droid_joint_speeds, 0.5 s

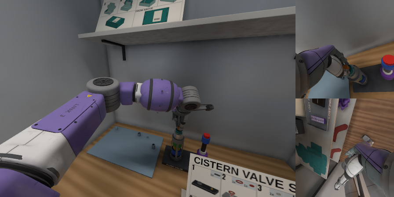R joints -22 30 -10 104 -100 42 -116, 140 -107 677, 11 99 -12, 17 -14 -97, 96, tips 15 -12 123, 21 106 124, 4 106 125, -13 107 122. L joints 130 34 -104 91 65 -84 92, 614 166 1049, 0 0 -100, -84 -54 0, 13, tips 15 -32 125, 24 -59 125, 7 -61 125, -10 -42 59. Torso joints 441. Base. Head 35 20. Camera 159 53 1365, 77 54 -34, 57 -82 0

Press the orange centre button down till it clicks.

[0.00, 0.00, 0.00, 0.00, 0.00, 0.00, 0.00, 0.00, 0.000, 0.000, 0.000, 0.000, 0.000, 0.000, 0.000, 0.000, 0.000, 0.000, 0.000, 0.000, 0.00, 0.00, 0.00, 0.00, 0.00, 0.00, 0.00, 0.74, -0.002, 0.027, 0.003, 0.002, -0.023, 0.002, 0.000, -0.019, 0.003, 0.000, 0.002, 0.002, 0.000, 0.000, 0.000, 0.000, 0.00, 0.00]
